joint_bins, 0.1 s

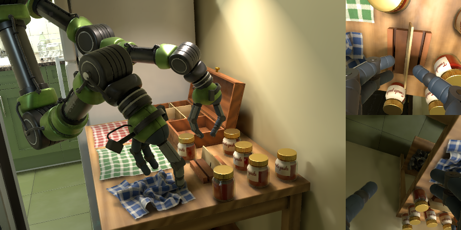R joints 59 14 114 8 -86 -167, 385 -622 190, 23 12 -97, -45 89 0, 72, tips 0 -45 145, 12 44 147, -12 44 147. L joints -46 55 32 -23 -61 -123, 593 -298 121, -11 -14 -98, 99 1 -11, 25, tips 0 22 146, 12 -20 147, -12 -21 147. Torso joints 640. Base. Camera 267 -1223 522, 22 92 -33, 96 -26 -7

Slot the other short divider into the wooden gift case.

128 128 128 128 128 128 146 128 128 128 128 128 128 128 128 128 128 129 127 128 129 128 50 128 128 128 128 128 128 128 128 128 121 128 128 128
